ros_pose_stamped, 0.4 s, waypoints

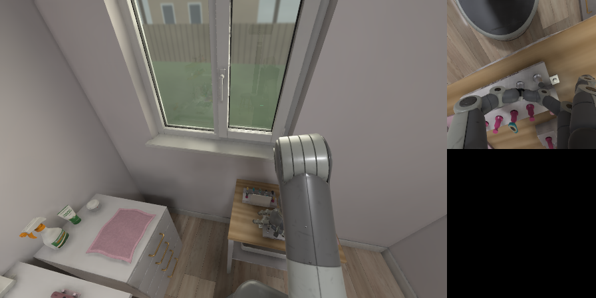R 461 47 44, 1 1 -100, 30 95 2, 5, tips 0 -16 154, 30 115 165, 0 12 156, -30 115 164. Base. Camera 18 187 892, 74 28 -61, 35 -94 0
pose: {position: {x: 0.4609, y: 0.0474, z: 0.0443}, orientation: {x: 0.153, y: 0.988, z: 0.008, w: 0.005}}
gripper: {position: 0.0054}
thumb: {thumb_x: 0.0000, thumb_y: -0.0162, thumb_z: 0.1539}
index: {index_x: 0.0303, index_y: 0.1147, index_z: 0.1654}
middle: {middle_x: 0.0000, middle_y: 0.0125, middle_z: 0.1562}
ring: {ring_x: -0.0303, ring_y: 0.1151, ring_z: 0.1642}
base: {forward: 0.0000, left: 0.0000, turn_left: 0.000}

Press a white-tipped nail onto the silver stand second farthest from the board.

pose: {position: {x: 0.4600, y: 0.0480, z: 0.0508}, orientation: {x: 0.031, y: 0.999, z: 0.006, w: 0.001}}
gripper: {position: 0.0003}
thumb: {thumb_x: 0.0000, thumb_y: -0.0143, thumb_z: 0.1562}
index: {index_x: 0.0303, index_y: 0.1190, index_z: 0.1614}
middle: {middle_x: 0.0000, middle_y: 0.0063, middle_z: 0.1580}
ring: {ring_x: -0.0303, ring_y: 0.1146, ring_z: 0.1647}
base: {forward: 0.0002, left: 0.0000, turn_left: 0.000}
